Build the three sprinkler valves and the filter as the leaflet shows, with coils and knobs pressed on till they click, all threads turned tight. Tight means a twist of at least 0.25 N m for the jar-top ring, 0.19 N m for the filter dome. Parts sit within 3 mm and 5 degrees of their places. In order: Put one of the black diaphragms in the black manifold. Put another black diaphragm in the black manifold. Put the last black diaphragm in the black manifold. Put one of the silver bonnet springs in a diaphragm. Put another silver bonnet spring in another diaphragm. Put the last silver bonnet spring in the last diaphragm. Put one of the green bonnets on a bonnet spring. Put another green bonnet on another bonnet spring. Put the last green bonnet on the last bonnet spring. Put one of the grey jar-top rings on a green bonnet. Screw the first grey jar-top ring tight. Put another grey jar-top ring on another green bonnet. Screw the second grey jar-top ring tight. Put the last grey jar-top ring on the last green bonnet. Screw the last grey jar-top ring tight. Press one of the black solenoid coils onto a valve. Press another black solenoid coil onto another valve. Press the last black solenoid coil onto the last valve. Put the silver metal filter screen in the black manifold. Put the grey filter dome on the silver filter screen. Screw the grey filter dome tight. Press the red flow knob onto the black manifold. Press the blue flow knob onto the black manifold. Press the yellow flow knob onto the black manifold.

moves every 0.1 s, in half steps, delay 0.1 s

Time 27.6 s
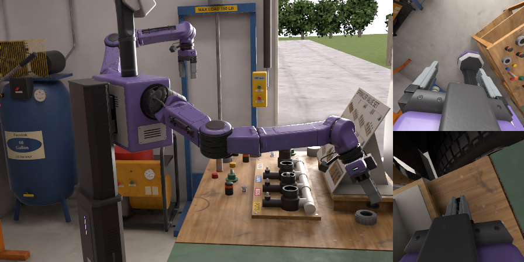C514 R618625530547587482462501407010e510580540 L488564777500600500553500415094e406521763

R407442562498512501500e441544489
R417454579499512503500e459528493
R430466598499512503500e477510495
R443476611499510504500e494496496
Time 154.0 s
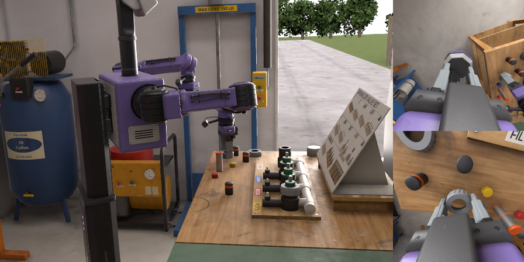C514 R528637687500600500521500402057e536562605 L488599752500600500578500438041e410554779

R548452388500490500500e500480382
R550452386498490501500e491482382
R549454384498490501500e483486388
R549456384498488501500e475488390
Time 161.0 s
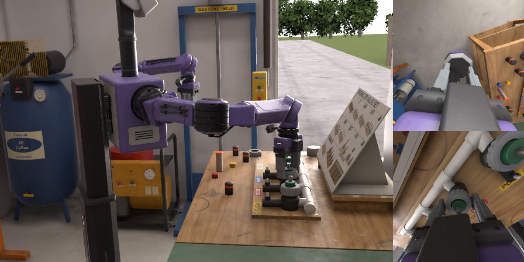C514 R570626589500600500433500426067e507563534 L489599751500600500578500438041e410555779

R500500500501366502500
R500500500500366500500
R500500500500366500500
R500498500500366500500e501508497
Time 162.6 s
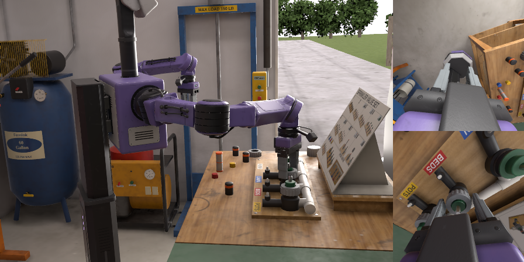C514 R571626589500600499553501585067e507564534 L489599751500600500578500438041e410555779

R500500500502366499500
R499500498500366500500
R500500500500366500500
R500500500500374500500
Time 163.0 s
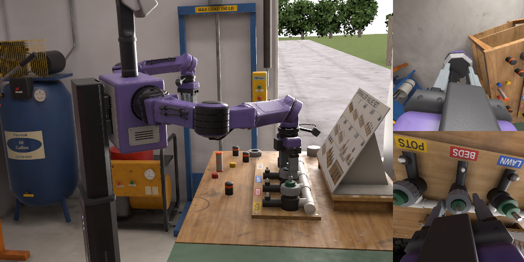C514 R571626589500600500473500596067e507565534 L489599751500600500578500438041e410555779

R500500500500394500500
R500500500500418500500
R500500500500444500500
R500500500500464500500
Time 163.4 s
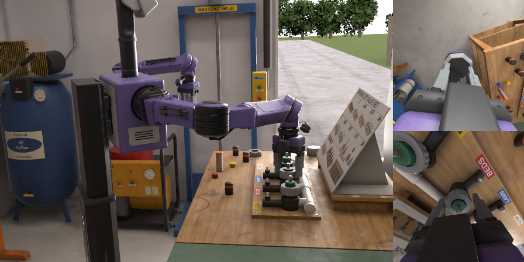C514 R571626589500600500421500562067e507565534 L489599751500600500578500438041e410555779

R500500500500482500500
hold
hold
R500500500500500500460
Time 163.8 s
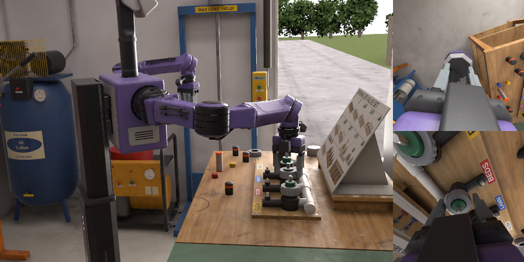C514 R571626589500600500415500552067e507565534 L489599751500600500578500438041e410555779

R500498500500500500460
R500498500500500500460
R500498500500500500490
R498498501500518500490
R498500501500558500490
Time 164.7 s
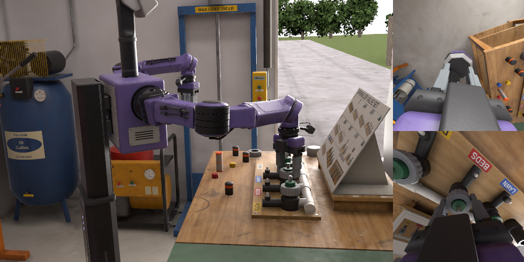C514 R571626588500600500449500586056e507564534 L489599751500600500578500438041e410555779

R498500501500630500500
R498500501500630500500e500504500 Le500498500
R498500501500630500500
R498500501500630500500
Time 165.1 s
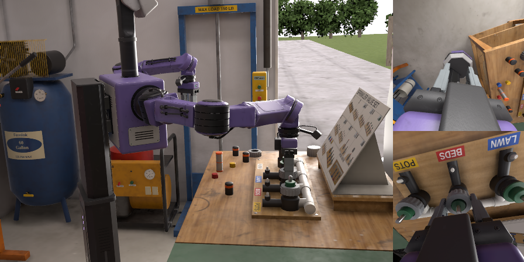C514 R571626588500600500527500596056e507564534 L489599751500600500578500438041e410555779

R498500501500630500500
R498500501500630500500
R498500501498630501500
R499500503498630501500
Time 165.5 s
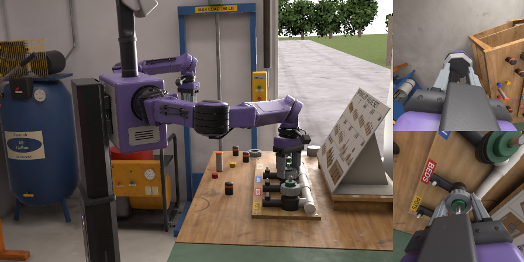C514 R571626588500600500588500547056e507564534 L489599751500600500578500438041e410555779

R499500503500630500500
R499500503500630500500
R499500503500630500500e502502499
R499500503500630500500
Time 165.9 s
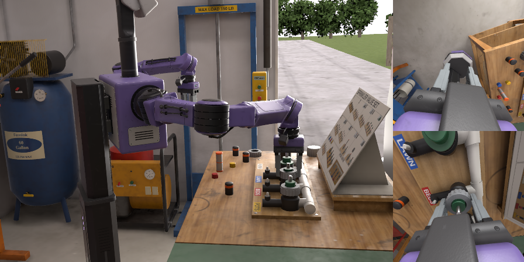C514 R571627588500600500595500469056e507563534 L489599751500600500578500438041e410555779

R501500502500630500500
R501500502500630500500
R501500502500630500500
R501500502500630500500
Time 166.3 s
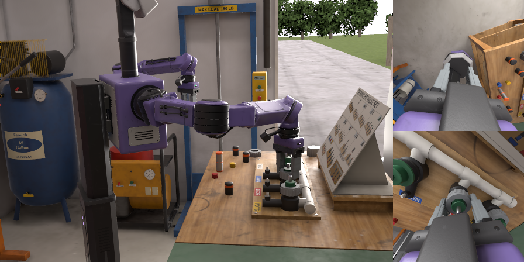C514 R571627588500600500544500410056e507563534 L488599751500600500578500438041e410555779

R500500500500630500500
R500500500500630500500e499502498
R500500500500630500500
R500500500500632500500
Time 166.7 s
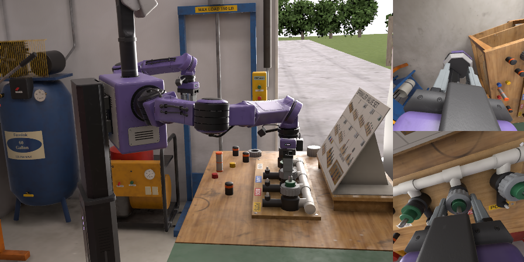C514 R570627588500600500466500406056e507563534 L488599751500600500578500438041e410555779

R500500500500632500500
R500500500500630500500
R500500500500612500500
R500500500500572500500
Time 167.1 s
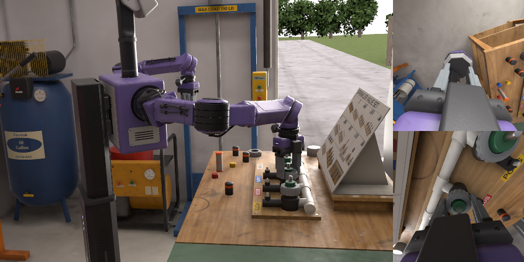C514 R571627589500600500408500460056e507562534 L488599751500600500578500438041e410555779

hold
R500500500500508500500
hold
hold
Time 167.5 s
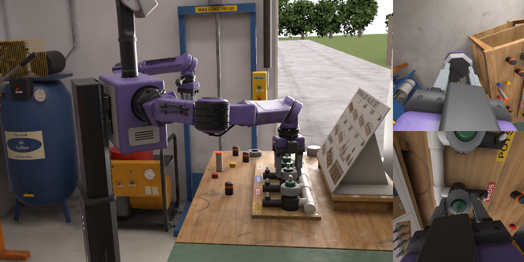C514 R571627589500600500400500491056e507562534 L489599751500600500578500438041e410555779

R500500500500500500511
hold
hold
hold
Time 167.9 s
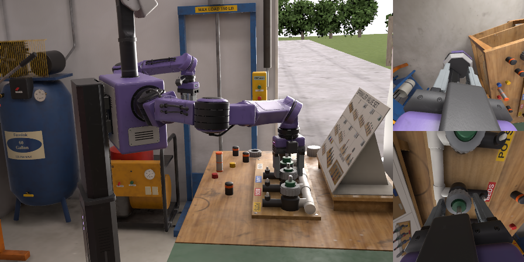C514 R571627589500600500400500491067e507562534 L489599751500600500578500438041e410555779

R500498500500484500500
R500498500500442500500
R500498500500400500500
R500500500500374500500e499510498 Le500498500
R500500500500368500500
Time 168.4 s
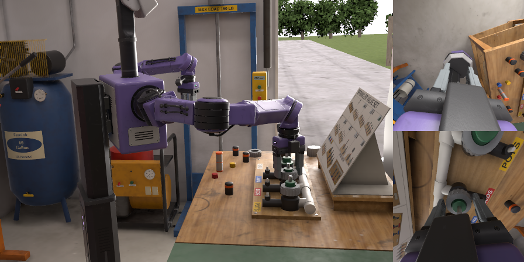C514 R571627589500600500407500462067e507562534 L489599751500600500578500438041e410555779

R497502499500366500500
R500500500500368500500
R500500500500368500500
R500500500500368500500
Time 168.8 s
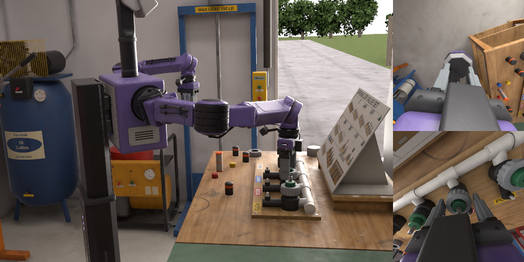C514 R570627588500600500464500407067e507563534 L489599751500600500578500438041e410554779

R500500500500366500500
R500500500500366500500
R500500500500368500500
R500500500500368500500
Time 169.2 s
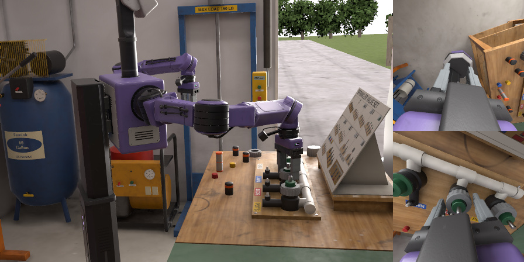C514 R571627588500600500544500410067e507563534 L489599751500600500578500438041e410554779

R500498500500368500500
R500498500500366500500
R500500500500366500500e502506499
R500500500500368500500
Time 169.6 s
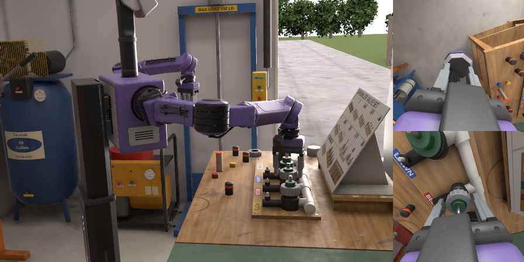C514 R571627588500600500596500471067e507563534 L489599751500600500578500438041e410554779

R500500500500368500500
R500500500500368500500
R500500500499368498500
R500500500499368498500
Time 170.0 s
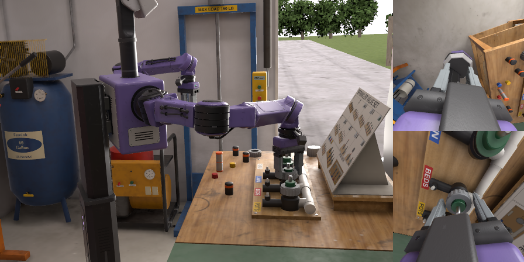C514 R571627589499600500586500551067e507564534 L489599751500600500578500438041e410555779

R500500500500366500500
R500500500500366500500
R500500500500368500500
R500500500500368500500
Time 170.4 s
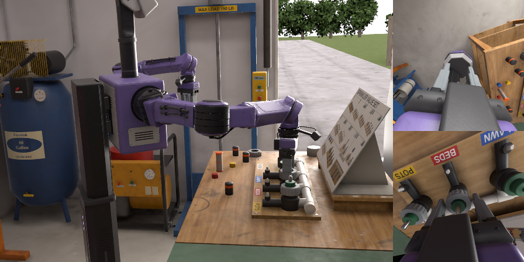C514 R571627589500600500521500598067e507564534 L488599751500600500578500438041e410555779

R498500501500368500500e497508499 Le501500502
R498500501500374500500
R499500498500394500500
R502500499500418500500
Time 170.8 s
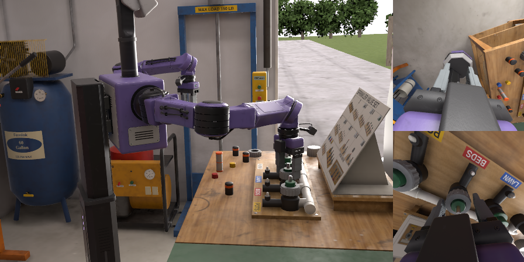C514 R570627589500600500444500583067e507565534 L488599751500600500578500438041e410555779

R500500500500444500500
R500500500500464500500
hold
hold
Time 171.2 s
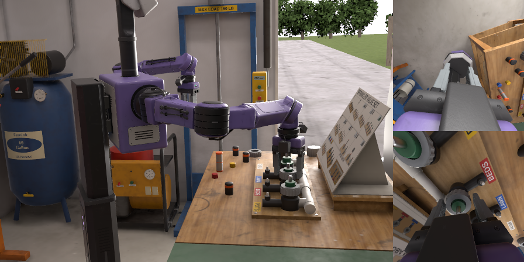C514 R571627589500600500415500553067e507565534 L489599751500600500578500438041e410555779

hold
R500500500500500500460
R500500500500500500460
R500500500500500500460
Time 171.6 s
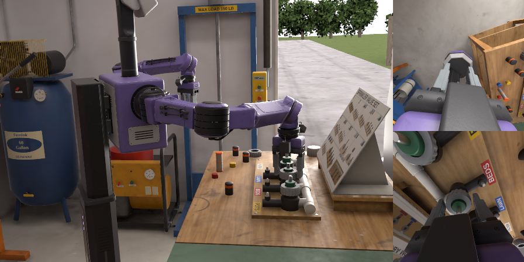C514 R571627588500600500414500551057e507565534 L489599751500600500578500438041e410555779

R500500500500500500490
R500500500500516500490
R500500500500558500490
R500500500500600500500
R500500500500624500500
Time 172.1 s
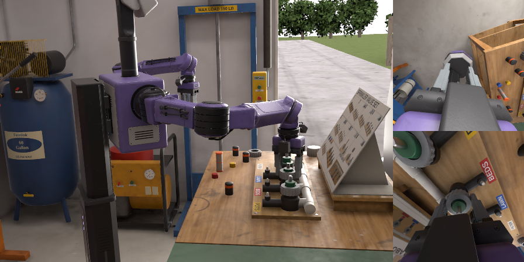C514 R571627588500600500420500560057e507565534 L488599751500600500578500438041e410555779

R500500500500630500500
R500500500500630500500
R498500501500632500500
R498500501500632500500e502502499
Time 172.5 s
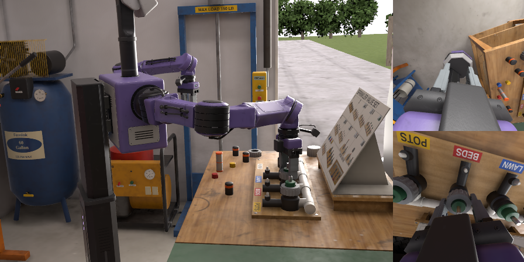C514 R571627588500600500486500599057e507564534 L489599751500600500578500438041e410555779

R498500501500632500500
R498500501500630500500
R498500501500632500500
R498500501500632500500
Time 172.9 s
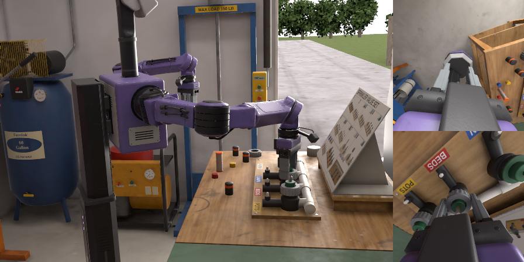C514 R571627588500600500562500578057e507564534 L489599751500600500578500438041e410555779

R498500501500632500500
R498500501500630500500
R498500501500630500500
R498500501500632500500e502504499
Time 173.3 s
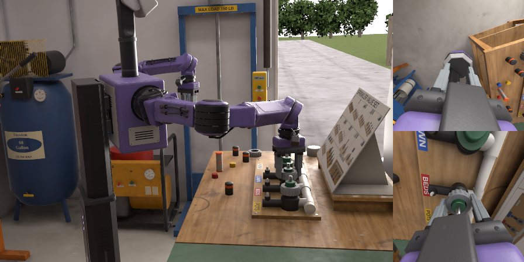C514 R571627588500600500600500509057e507564534 L489599751500600500578500438041e410555779

R498500501500632500500
R498500501500632500500
R500500500500632500500
R500500500500632500500
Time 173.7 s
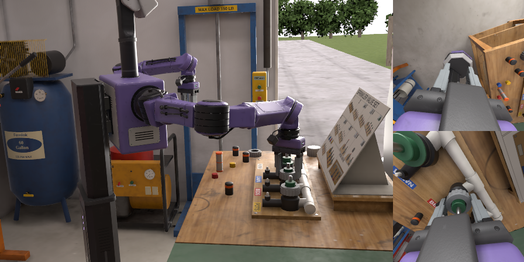C514 R571627588500600500575500433057e507564534 L489599751500600500578500438041e410555779

R500500500500632500500
R500500500500630500500
R500500500500630500500
R500500500500630500500
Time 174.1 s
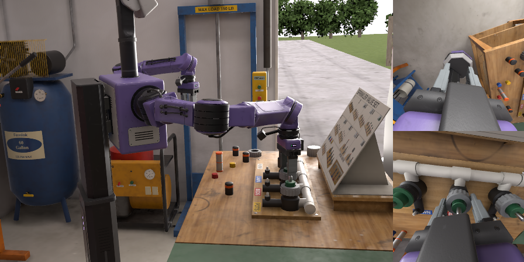C514 R571627588500600500503500400057e507563534 L489599751500600500578500438041e410555779

R500500500500632500500e502502499
R500500500500632500500
R500500500500632500500
R500500500500632500500
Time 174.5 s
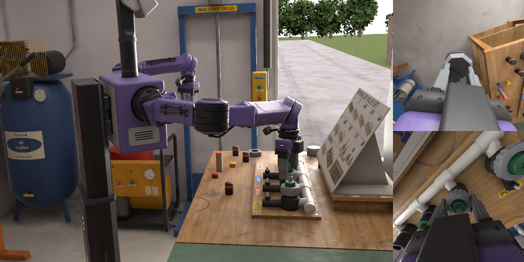C514 R571627588500600500429500429057e507563534 L489599751500600500578500438041e410555779

R500500500500614500500
R500500500500574500500
hold
hold
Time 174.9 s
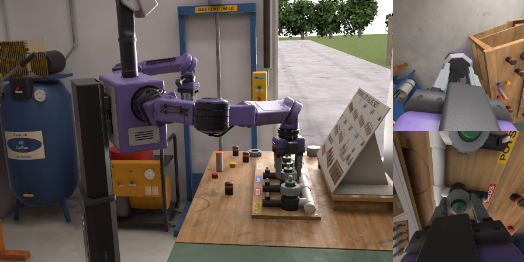C514 R571628588500600500400500491057e507562534 L488599751500600500578500438041e410555779

hold
R500500500500500500510
hold
hold
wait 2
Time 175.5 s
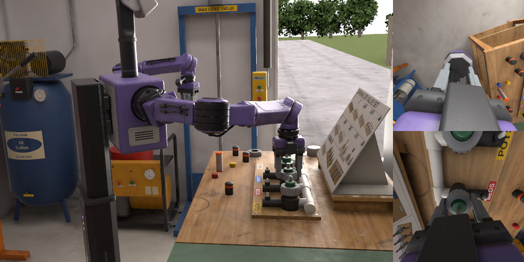C514 R571628588500600500400500494059e507562534 L488599751500600500578500438041e410555779

hold
R498500501500496500500
R498500501500464500500
R500500500500424500500
R500498500500392500500
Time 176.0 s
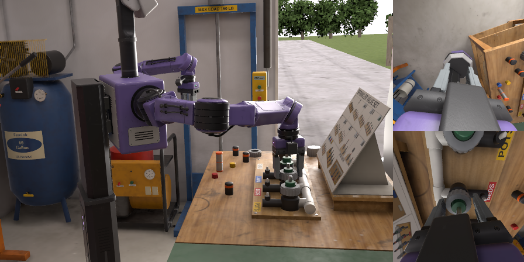C514 R570628589500600500401500489067e507562534 L489599751500600500578500438041e410555779

R500498500501378502500e501506497
R500500500501374502500
R500502500500374500500
R500500500500376500500
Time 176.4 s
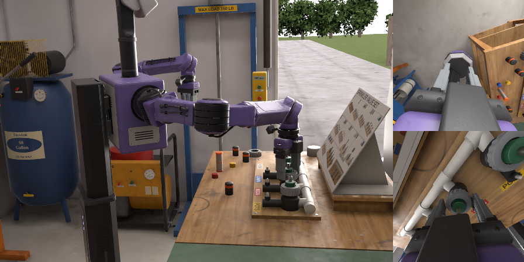C514 R570627589500600500432500427067e507563534 L489599751500600500578500438041e410555779

R500500500500376500500
R500500500500374500500
R500500500500374500500
R500500500500374500500
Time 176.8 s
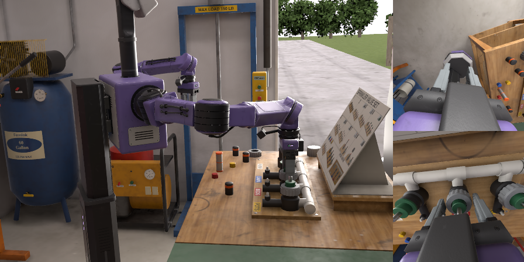C514 R571628589500600500502500400067e507563534 L488599751500600500578500438041e410555779

R500500500500376500500
R500500500500376500500
R500500500500376500500e500508500 Le500498500
R500498500500374500500
